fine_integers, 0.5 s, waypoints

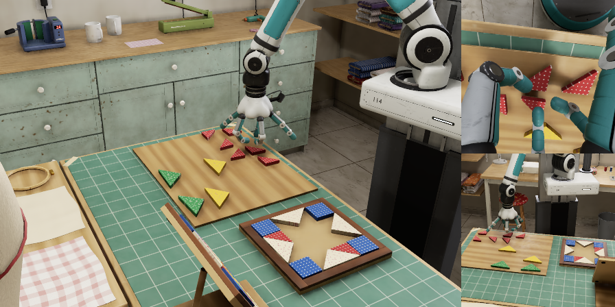R 321 -355 51, 0 0 -100, 89 46 0, 36, tips 0 -26 133, 112 -37 129, 16 21 132, -15 21 133, -113 -36 129. Base. Camera 1314 585 727, -61 -64 -47, -73 69 1
32117,-35493,5079,16306,26838,-46,3608,0,-2579,13278,11224,-3662,12932,1571,2076,13249,-1549,2124,13301,-11292,-3644,12895,0,0,0

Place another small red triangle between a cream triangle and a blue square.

32135,-35264,1621,16312,26835,-43,3645,0,-2521,13274,11166,-3684,12974,1571,2062,13256,-1585,2141,13302,-11300,-3642,12887,14,-4,0
